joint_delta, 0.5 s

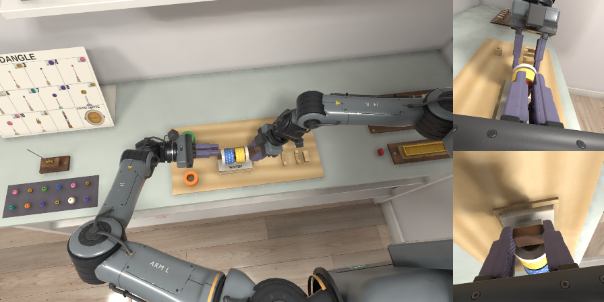R joints 82 0 -101 77 -52 0 76, 463 172 890, 1 43 -90, -100 1 0, 37. L joints 70 67 -106 79 -12 74 -136, 466 306 947, -2 -98 -18, -100 2 0, 10. Torso joints 507. Base. Camera 140 308 1752, 37 -5 -93, -14 -99 -1

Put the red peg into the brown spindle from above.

R500501500501500501499490 L441482537476538511512490
